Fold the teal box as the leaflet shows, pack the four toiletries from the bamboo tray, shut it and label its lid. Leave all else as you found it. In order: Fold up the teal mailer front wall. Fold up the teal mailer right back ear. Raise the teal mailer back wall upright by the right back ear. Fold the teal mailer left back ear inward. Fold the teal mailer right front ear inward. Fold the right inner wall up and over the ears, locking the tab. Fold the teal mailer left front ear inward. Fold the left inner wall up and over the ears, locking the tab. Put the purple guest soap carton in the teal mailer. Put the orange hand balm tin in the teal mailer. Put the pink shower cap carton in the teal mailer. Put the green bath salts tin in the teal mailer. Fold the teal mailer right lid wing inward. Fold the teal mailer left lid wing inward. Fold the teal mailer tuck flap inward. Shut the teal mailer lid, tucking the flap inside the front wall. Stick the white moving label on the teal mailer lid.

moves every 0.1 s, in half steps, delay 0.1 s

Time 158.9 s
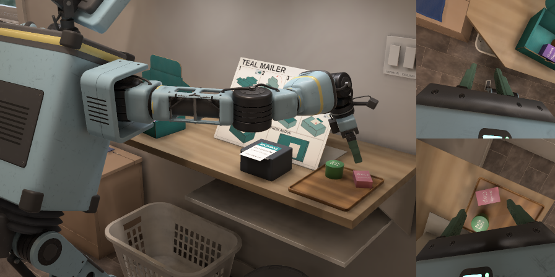C522 R604660606534594497491500400091e523607559 L375646734520594529582500442041e288608720

R521530497
R509538501
R503526502500502500500
hold
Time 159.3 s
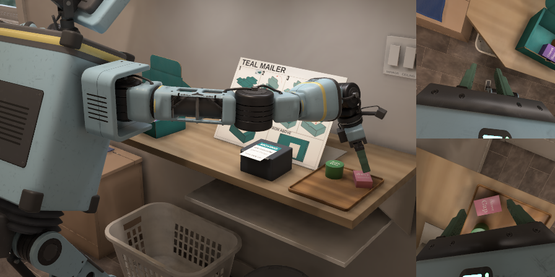C522 R608667605534594497490500401091e525609564 L375646734520594529582500442041e288608720

hold
hold
R500528500498498499500
R501556498e500508504
R499556497
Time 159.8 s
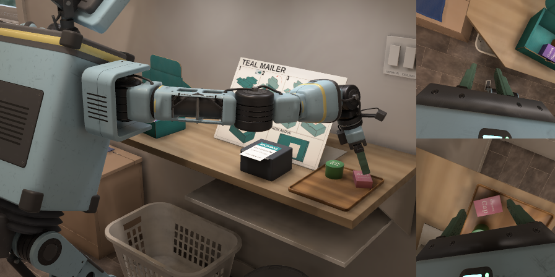C522 R608670605534594497489500401091e525610565 L374646734520594529582500442041e288608720

R500536500
R500520500
hold
hold
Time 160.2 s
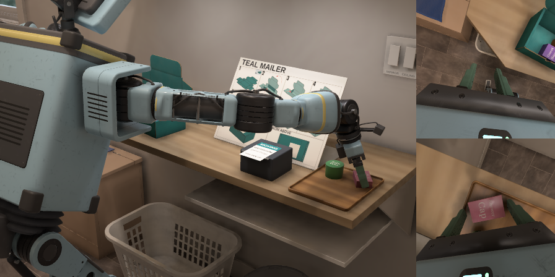C522 R608679605534594496490500401091e525612566 L375646734520594529582500442041e288609721

R500500500500500500497
hold
R500500500500500500497
hold
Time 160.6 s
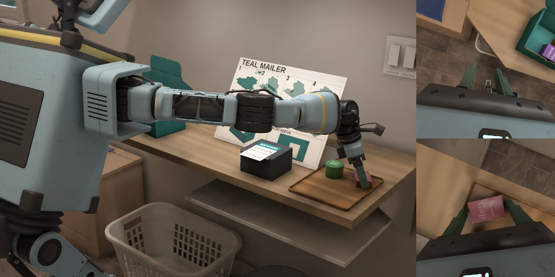C522 R608679605534594496490500401088e525612566 L375646734520594529582500442041e288609721

R500500500500500500497
hold
R500500500500500500497
hold
